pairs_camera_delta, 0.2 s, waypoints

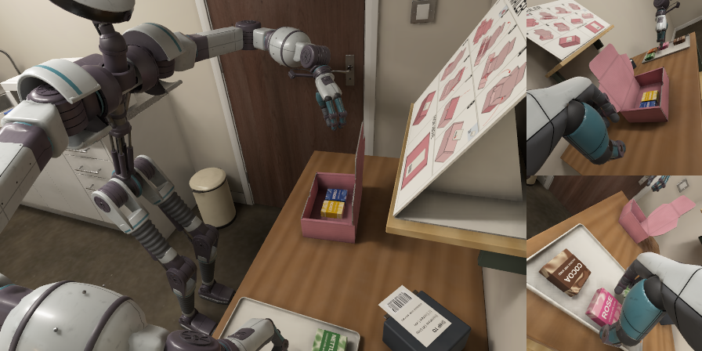R 20 389 654, 43 80 41, 43 -59 69, 43, tips 21 15 153, 21 101 155, 9 54 93. L 242 -182 1146, 23 91 35, -21 -31 93, 36, tips 21 -30 153, 30 -87 155, 5 -86 154. Base. Camera 1576, -16 -80 -58

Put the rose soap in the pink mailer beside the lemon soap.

R: position x=+2 y=+12 z=+10 rotation rx=+0.2 ry=+0.5 rz=+0.3 grip=-1 thumb thumb_x=+0 thumb_y=+0 thumb_z=+0 index index_x=+0 index_y=+0 index_z=+0 middle middle_x=+0 middle_y=+0 middle_z=+0 | L: position x=+0 y=+0 z=+0 rotation rx=+0.1 ry=+0.1 rz=+0.0 grip=+1 thumb thumb_x=-1 thumb_y=+1 thumb_z=+0 middle middle_x=+0 middle_y=+1 middle_z=+0 | base forward=+0 left=+0 turn_left=+0.0
